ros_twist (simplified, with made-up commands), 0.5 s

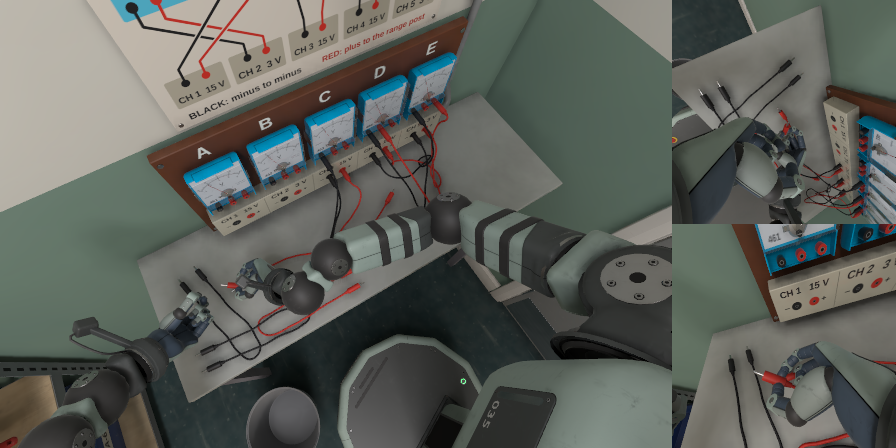R 553 23 61, 45 70 -55, 55 -71 -45, 2, tips 14 27 90, 18 46 92, 5 38 52, -8 36 47. L 552 65 166, 6 -100 -6, -5 -6 100, 12, tips 14 -22 90, 15 -56 92, 5 -37 62, -8 -33 55. Base. Camera 301 22 762, 23 -30 -93, -81 -58 -1

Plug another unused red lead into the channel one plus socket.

right_twist: {linear: {x: 0.009, y: -0.085, z: 0.007}, angular: {x: 0.66, y: 0.26, z: -0.71}}
right_gripper: {position: 0.000}
right_thumb: {thumb_x: 0.000, thumb_y: 0.000, thumb_z: 0.000}
right_index: {index_x: 0.000, index_y: 0.000, index_z: 0.000}
right_middle: {middle_x: 0.000, middle_y: 0.000, middle_z: 0.000}
right_ring: {ring_x: 0.000, ring_y: 0.000, ring_z: 0.000}
left_twist: {linear: {x: 0.000, y: 0.000, z: 0.000}, angular: {x: 0.00, y: 0.00, z: 0.00}}
left_gripper: {position: 0.011}
left_thumb: {thumb_x: 0.000, thumb_y: 0.000, thumb_z: 0.000}
left_index: {index_x: 0.000, index_y: 0.000, index_z: 0.000}
left_middle: {middle_x: 0.000, middle_y: 0.000, middle_z: 0.000}
left_ring: {ring_x: 0.000, ring_y: 0.000, ring_z: 0.000}
cmd_vel: {linear: {x: 0.000, y: 0.000}, angular: {z: 0.000}}
